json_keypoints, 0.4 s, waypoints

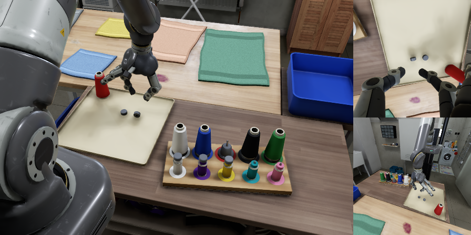R 642 140 944, 0 12 -99, 3 99 12, 33, tips 0 -30 176, 30 125 157, 0 27 178, -30 125 157. Base. Camera -98 -311 1620, 68 28 -68, 39 -92 0
{"arm": {"points": [641.9, 125.6, 1063.0, 641.6, 113.9, 940.6, 642.9, 166.9, 947.2], "thumb": [0.0, -29.6, 176.0], "index": [30.3, 124.7, 156.6], "middle": [0.0, 27.1, 178.0], "ring": [-30.3, 124.5, 157.1]}, "base": [0.0, 0.0, 0.000]}

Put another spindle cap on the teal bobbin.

{"arm": {"points": [659.9, 165.8, 994.0, 660.5, 165.3, 871.0, 647.9, 216.2, 882.5], "thumb": [0.0, -30.1, 176.1], "index": [30.3, 124.6, 156.5], "middle": [0.0, 26.5, 178.1], "ring": [-30.3, 124.8, 156.8]}, "base": [0.2, 0.0, 0.000]}
